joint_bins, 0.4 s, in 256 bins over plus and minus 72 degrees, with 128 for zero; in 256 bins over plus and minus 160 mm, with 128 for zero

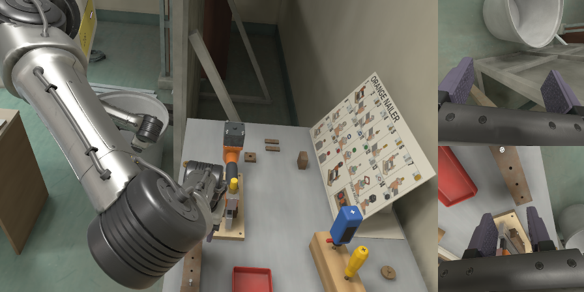R joints 74 63 -124 123 53 -56 5, 318 -315 175, 0 1 -100, -93 38 0, 42. L joints -23 -4 -14 91 -44 -97 2, 161 236 -11, -25 65 -72, 38 75 54, 94. Torso joints 535. Base. Camera 236 -800 891, 16 72 -67, 99 -14 8

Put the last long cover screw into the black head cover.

113 131 128 112 120 144 101 114 128 128 128 128 128 128 128 255 127 128 128 128
